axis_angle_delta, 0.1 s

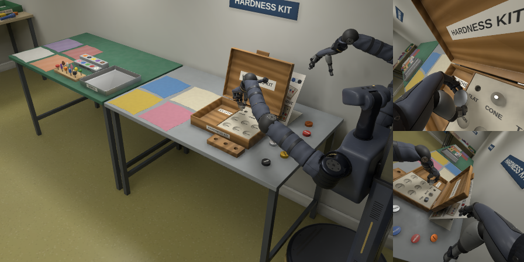R 408 -229 360, 0 0 -100, 100 0 0, 96, tips 15 -12 123, 21 106 124, 4 106 125, -13 107 122, -28 104 102. L 725 -6 128, 0 0 -100, -91 42 0, 36, tips 15 -20 124, 24 -71 125, 5 -71 125, -10 -43 56, -22 -42 51. Base. Camera -400 1415 1123, 61 -58 -55, -69 -72 -1

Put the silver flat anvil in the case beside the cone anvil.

right position: 0.0 0.0 0.0
left position: 0.4 -3.2 -0.5; rotation: 0.08 -1.00 0.04 0.2; gripper: 2.1; thumb: 0.2 -2.6 -0.7; index: -0.1 1.3 -0.3; middle: 0.0 1.4 -0.5; ring: 0.0 0.0 0.0; little: 0.1 0.0 0.0
base: 0.0 0.0 0.0
